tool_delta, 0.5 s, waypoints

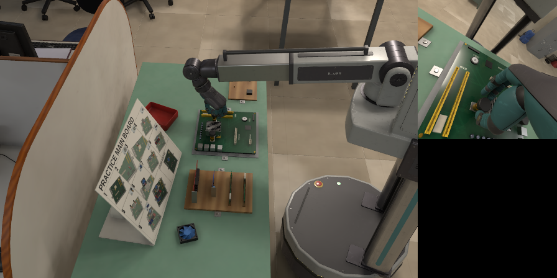R 22 1158 1303, -11 99 4, 93 12 -34, 29, tips 15 26 122, 24 69 123, 7 70 123, -8 31 79, -18 32 70. Base. Camera 1228, 0 71 71, 100 0 0

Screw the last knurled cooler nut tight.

R500500500500500501490t500503500i500492500m500495500r500500499l500500501 B500500500
